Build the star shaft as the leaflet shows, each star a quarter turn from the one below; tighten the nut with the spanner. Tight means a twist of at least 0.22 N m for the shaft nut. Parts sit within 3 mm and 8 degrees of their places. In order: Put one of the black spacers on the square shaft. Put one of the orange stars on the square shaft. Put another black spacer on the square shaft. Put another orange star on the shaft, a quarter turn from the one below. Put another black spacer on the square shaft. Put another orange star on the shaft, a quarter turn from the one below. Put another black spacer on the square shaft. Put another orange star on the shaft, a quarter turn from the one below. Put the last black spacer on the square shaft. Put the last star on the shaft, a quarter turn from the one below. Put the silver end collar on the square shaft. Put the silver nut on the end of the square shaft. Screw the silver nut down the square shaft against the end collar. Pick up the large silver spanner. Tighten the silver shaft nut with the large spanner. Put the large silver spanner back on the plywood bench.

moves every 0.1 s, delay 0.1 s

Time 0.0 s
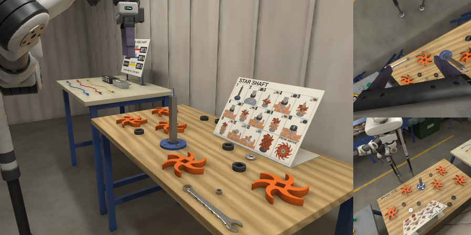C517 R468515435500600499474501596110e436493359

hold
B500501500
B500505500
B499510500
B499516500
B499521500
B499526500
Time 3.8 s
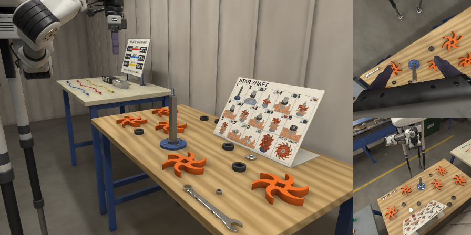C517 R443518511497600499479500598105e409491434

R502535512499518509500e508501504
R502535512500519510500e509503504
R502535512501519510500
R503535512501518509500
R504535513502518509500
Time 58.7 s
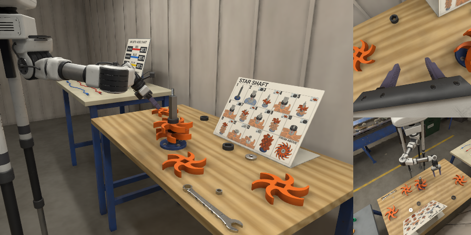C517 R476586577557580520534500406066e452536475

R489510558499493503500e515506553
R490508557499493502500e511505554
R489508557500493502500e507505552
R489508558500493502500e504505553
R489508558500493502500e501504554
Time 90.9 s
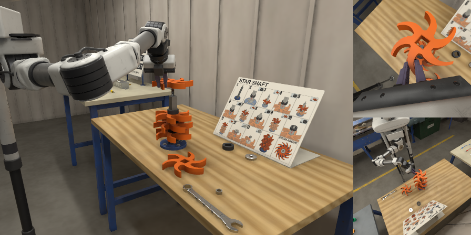C517 R487549505504585553600500492015e453523392

R500518500
R501509499500500500500
hold
R500500500
hold
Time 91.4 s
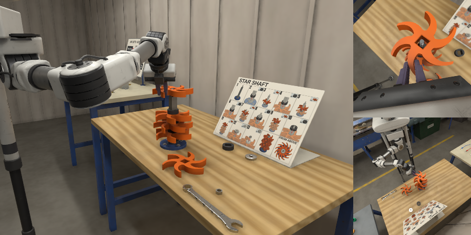C517 R487556505504585553600500492015e452526392

hold
hold
R500502500
R500506500500500501500
R500507500
R500507500
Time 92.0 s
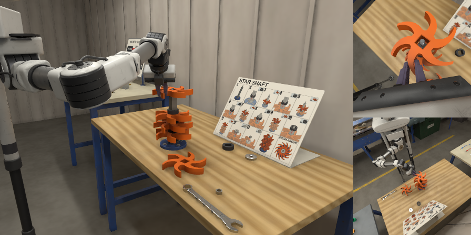C517 R487557505504585553600501492015e452527392

R500510500
R500515500
R500523500
R500528500
R500525500
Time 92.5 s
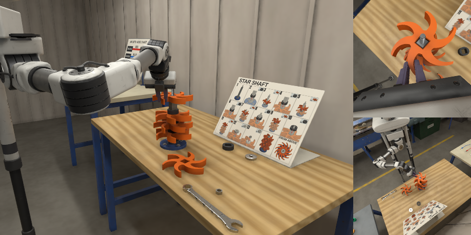C517 R487564505503585553600501492015e452530392

R500517500
R500508500
hold
hold
R500500500500500500514
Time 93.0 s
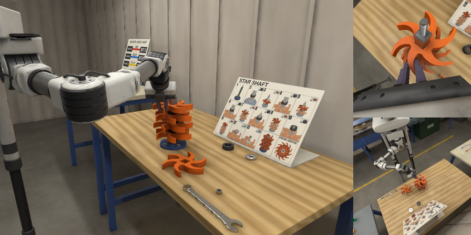C517 R487572505503585553600501492015e451535391

hold
hold
hold
R500498500
R500489497
R501479491500501499500
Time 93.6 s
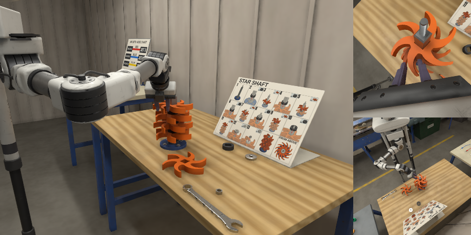C517 R487572505503585553600501492029e451534391

R504477478501503499500
R508484467502507499500
R514502459503511499500
R519518458503513499500
R528529465503514499500
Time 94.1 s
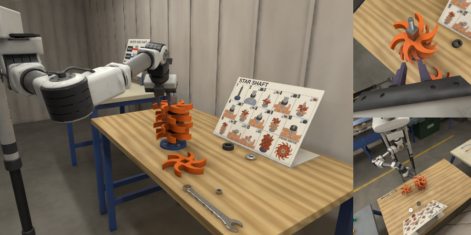C517 R490564494509583554599500483029e443533383

R537531475504515499500
R545531490504515499500
R549530501503515499500e513519513
R550528510502514498500e521517520
R550528513503514498500
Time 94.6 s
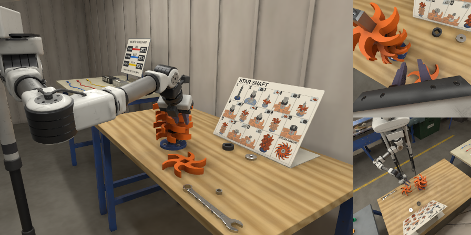C517 R511581484526580555590500457029e440545383

R550526515503514498500
R550526517503514498500
R549525520502513497500
R546525522502513497500
R538521519502511498500
